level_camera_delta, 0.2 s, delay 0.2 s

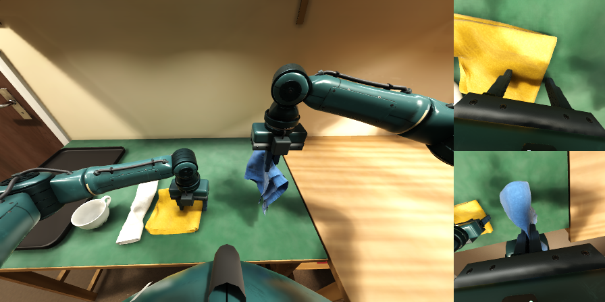R 113 298 291, 0 100 -1, 100 0 0, 4. L -115 491 289, -3 100 0, 100 3 -1, 70. Base. Head 0 40. Camera 1311, 0 64 77, 100 0 0

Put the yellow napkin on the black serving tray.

R500500500500500500496 L500508498 B500500500
